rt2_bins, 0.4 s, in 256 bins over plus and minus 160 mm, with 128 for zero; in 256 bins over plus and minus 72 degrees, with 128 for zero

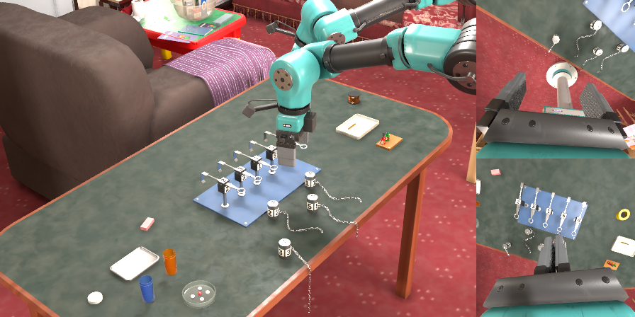R 780 -80 343, 41 4 -91, 10 -99 1, 5. L 676 236 323, 0 0 -100, 0 -100 0, 94. Camera 305 1493 1140, 32 -78 -54, -94 -35 -4

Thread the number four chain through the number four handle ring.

0 125 120 131 128 128 128 242 128 128 128 128 128 128 0
